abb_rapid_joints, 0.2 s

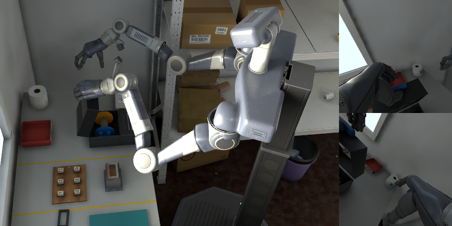R joints 0 74 14 28 22 -67 -51, 764 -137 202, 16 13 -98, 75 62 21, 96, tips 15 -10 124, 23 99 126, 6 104 125, -10 40 66, -21 39 59. L joints 17 59 -49 85 11 -78 70, 670 83 265, 39 -31 -87, -87 -43 -24, 34, tips 15 -23 124, 21 -72 125, 4 -72 125, -12 -73 122, -27 -75 109. Torso joints 588. Base. Camera 12 1250 1549, 17 -67 -72, -95 -32 7
T_ROB_R: MoveAbsJ [0.2,73.6,14.1,28.4,22.4,-67.3,-50.5], vmax, fine, tool0;
T_ROB_R: g_MoveTo 96.0;
T_ROB_R: Set_thumb [15.1,-9.7,123.8];
T_ROB_R: Set_index [23.3,98.9,126.4];
T_ROB_R: Set_middle [6.2,103.6,125.3];
T_ROB_R: Set_ring [-9.9,39.8,66.4];
T_ROB_R: Set_little [-21.0,38.9,59.4];
T_ROB_L: MoveAbsJ [16.7,59.3,-48.8,85.3,11.4,-77.7,70.1], vmax, fine, tool0;
T_ROB_L: g_MoveTo 34.5;
T_ROB_L: Set_thumb [15.4,-22.7,123.9];
T_ROB_L: Set_index [20.9,-72.1,125.4];
T_ROB_L: Set_middle [4.1,-72.1,125.5];
T_ROB_L: Set_ring [-12.4,-73.0,121.7];
T_ROB_L: Set_little [-27.2,-75.0,109.1];
Set_torso [588.5];
Set_base [0.0,0.0,0.0];

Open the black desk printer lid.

T_ROB_R: MoveAbsJ [0.2,73.7,14.1,28.2,22.5,-67.2,-50.6], vmax, fine, tool0;
T_ROB_R: Set_thumb [15.2,-9.8,123.4];
T_ROB_R: Set_index [23.6,103.5,124.7];
T_ROB_R: Set_middle [7.0,103.6,125.3];
T_ROB_R: Set_ring [-10.0,39.9,66.6];
T_ROB_R: Set_little [-20.6,38.9,59.2];
T_ROB_L: MoveAbsJ [14.8,64.3,-43.1,72.5,19.2,-75.7,67.5], vmax, fine, tool0;
T_ROB_L: Set_thumb [14.8,-22.8,123.7];
T_ROB_L: Set_index [20.9,-72.3,125.4];
T_ROB_L: Set_middle [4.1,-72.8,125.6];
T_ROB_L: Set_ring [-12.4,-73.2,121.7];
T_ROB_L: Set_little [-27.2,-75.5,109.1];
